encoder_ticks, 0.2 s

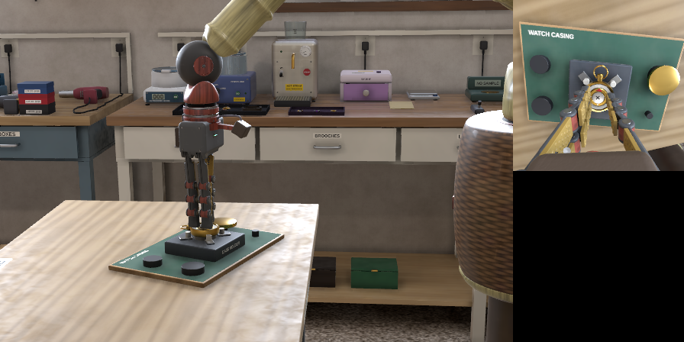R joints -41 43 24 67 0 46 35, 563 465 77, 0 0 -100, 10 -100 0, 25. Torso joints 303. Camera -165 1702 492, 44 -87 -23, -90 -44 -2
1581,2538,2319,2814,2049,2567,2449,25,303

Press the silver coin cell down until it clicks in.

1581,2539,2318,2812,2049,2569,2450,0,303
